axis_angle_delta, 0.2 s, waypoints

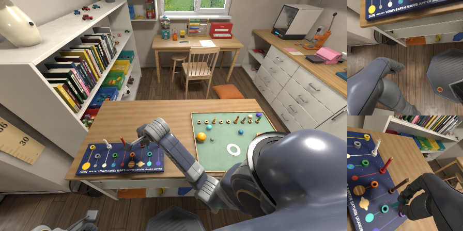R 457 -59 165, -2 1 -100, 98 19 -2, 3, tips 15 36 125, 24 52 126, 7 56 125, -10 41 61, -21 40 55. L 188 215 135, -52 -9 -85, -84 -14 53, 96, tips 15 12 123, 21 -106 124, 4 -106 125, -13 -107 122, -28 -104 102. Base. Head -26 48. Camera 103 -34 729, 60 -30 -74, -45 -90 0

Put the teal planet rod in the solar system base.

right position: -0.1 0.1 -1.0; rotation: 0.94 -0.18 0.28 0.3; gripper: 0.0; thumb: 0.0 0.5 -0.2; index: -0.1 -0.3 -0.1; middle: 0.0 -0.3 -0.1; ring: 0.0 0.0 0.0; little: 0.0 0.0 0.0
left position: 0.0 0.0 0.0
head: 0.1 -0.1
